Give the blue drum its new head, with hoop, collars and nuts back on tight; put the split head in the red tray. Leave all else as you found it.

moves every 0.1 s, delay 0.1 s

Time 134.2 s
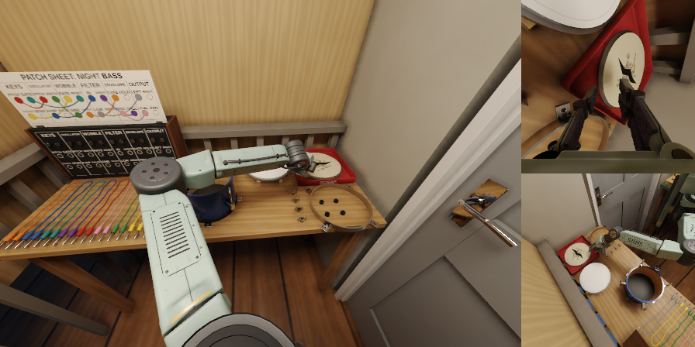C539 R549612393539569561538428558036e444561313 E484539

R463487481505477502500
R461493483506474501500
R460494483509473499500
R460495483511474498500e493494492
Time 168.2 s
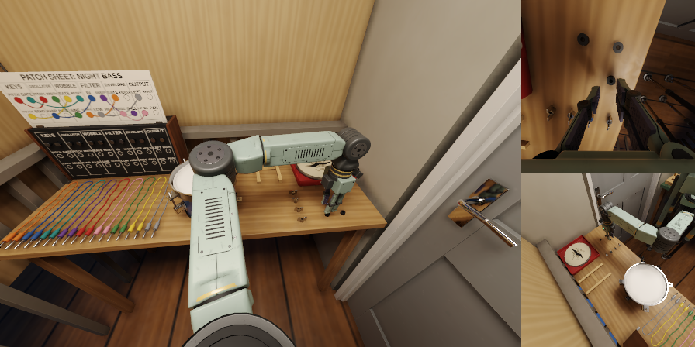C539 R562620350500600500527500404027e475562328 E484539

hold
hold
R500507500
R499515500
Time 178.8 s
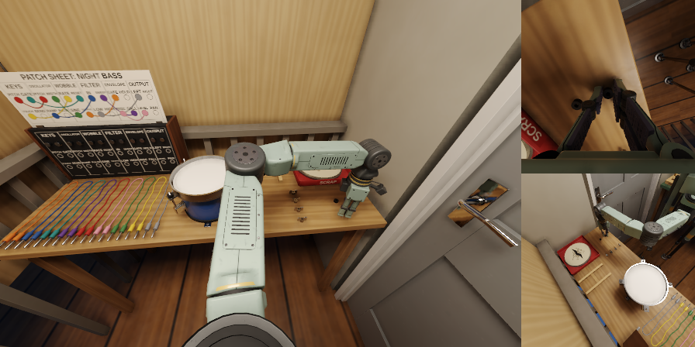C539 R579629352500600500471500404017e491564331 E484539

R498482500
R490470499
R478463499
R461464498
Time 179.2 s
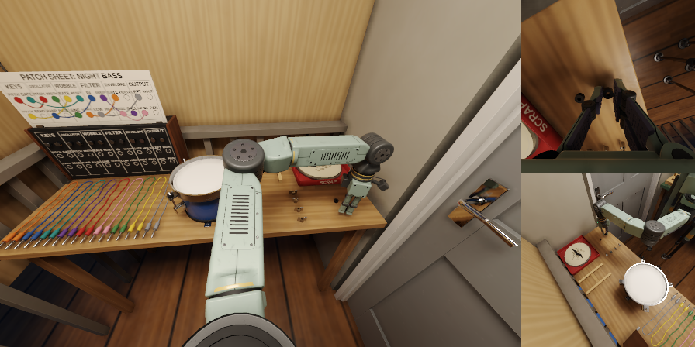C539 R576620351500600500471500404017e487558329 E484539

R447471497
R440475497
R438476497
R439477497
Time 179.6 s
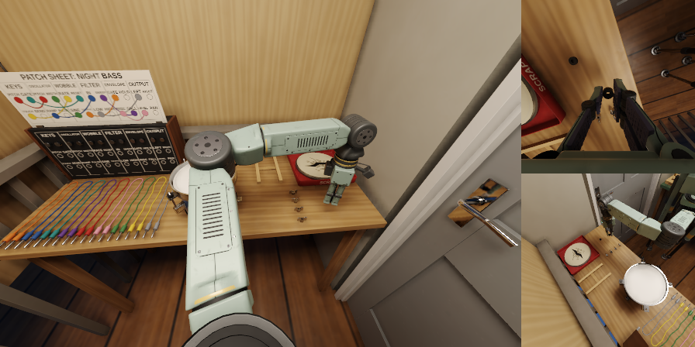C539 R555608350500600501471501404017e466553323 E484539

R438476497
R438476496
R438476496
R439476497
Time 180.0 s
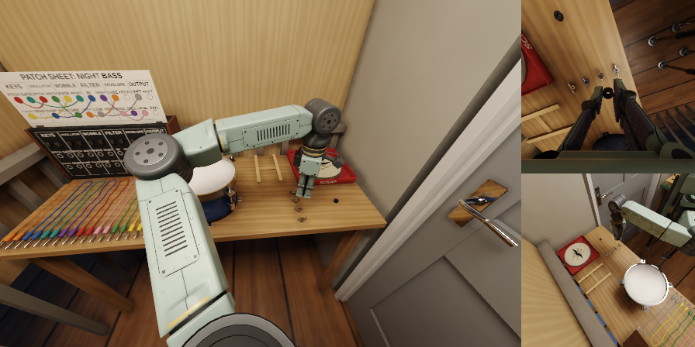C539 R530598349500600501471501404017e445550310 E484539

R439476497
R437477497
R437480497
R435484497
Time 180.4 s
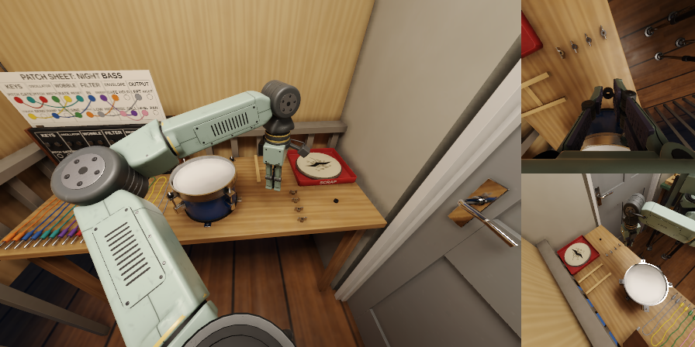C539 R505588347500600500471500404017e430550296 E484539

R437490497e472496458
R447498497e479496464
R459503498
R476510499
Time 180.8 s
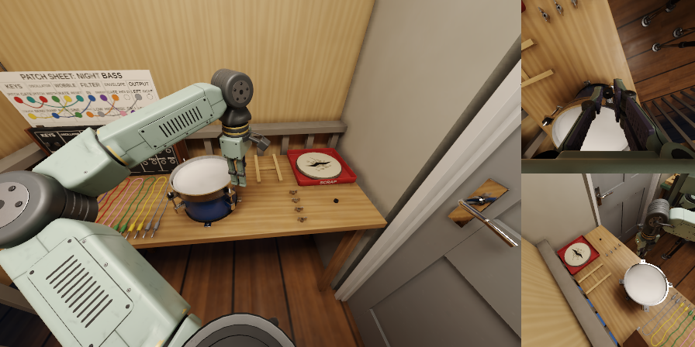C539 R479585345500600500471500404017e421550282 E484539

R489513501
R497510500
hold
hold
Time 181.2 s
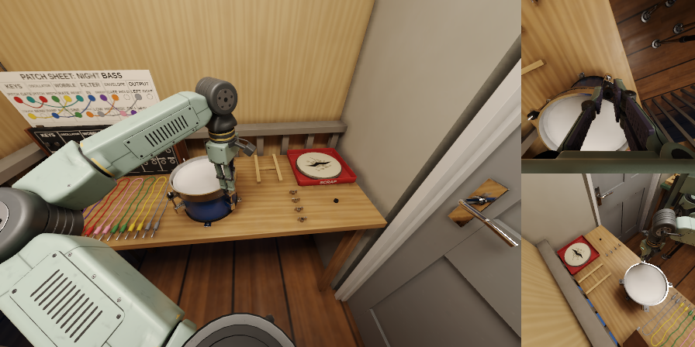C539 R476589345500600500471500404017e419552280 E484539

hold
R501503500
R501507500
R500511500
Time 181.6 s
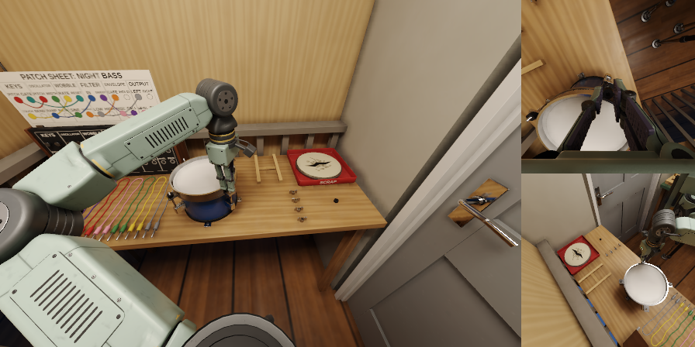C539 R477590345500600500471500404017e419553280 E484539

R500512500
R500511500
R500509500
hold
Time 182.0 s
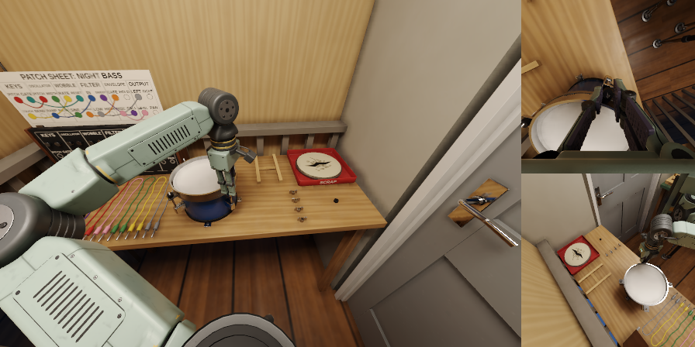C539 R477595345500600500471500404017e418555280 E484539

hold
R500500500
hold
R500500500500500500510
R500500500500500500509
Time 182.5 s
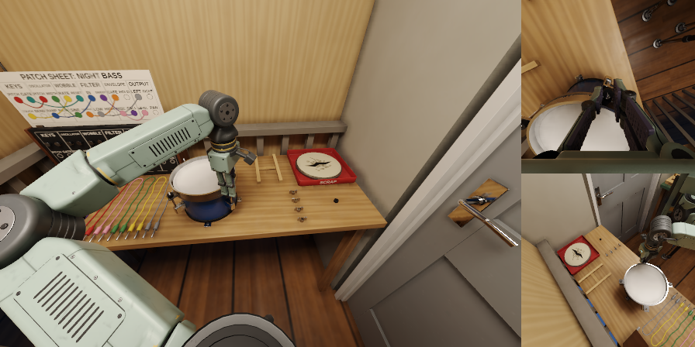C539 R477595345500600500471500404021e418555280 E484539

hold
hold
hold
hold
R500491500
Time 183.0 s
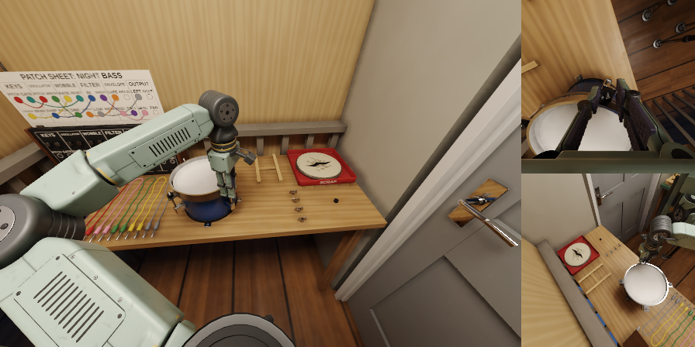C539 R477595345500600500471500404026e418555280 E484539

R502482501
R512478503500501500500
R525481505500503500500
R543491509500505500500
